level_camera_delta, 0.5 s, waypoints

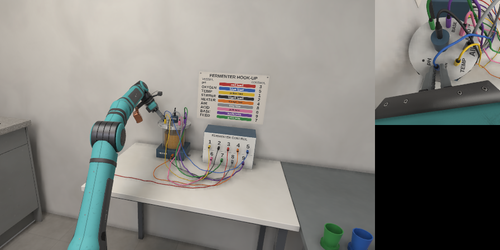R -140 408 1451, 61 78 11, 18 0 -98, 12. Camera 652, 1 30 95, 100 -4 0

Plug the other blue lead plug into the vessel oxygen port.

R500498500501500500513
